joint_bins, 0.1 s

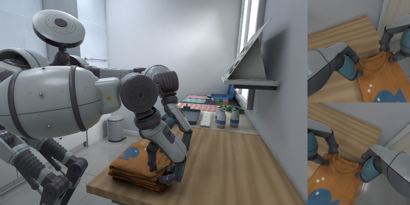R joints 105 68 -65 92 85 -76 37, 764 -434 72, -31 31 -90, 93 -12 -36, 15, tips 22 43 153, 30 79 154, 6 78 155. L joints 124 1 -89 71 78 -72 71, 781 -304 71, -38 -21 -90, -92 13 36, 18, tips 21 -40 153, 30 -80 155, 6 -79 154. Torso joints 287. Base. Camera 816 -886 358, -15 97 -19, 99 15 1

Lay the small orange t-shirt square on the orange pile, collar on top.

126 130 129 131 125 134 129 40 128 125 129 128 130 129 128 130 128 128 130 127 132 123 131 132 45 128 130 128 128 126 128 128 125 129 128 128 128 128
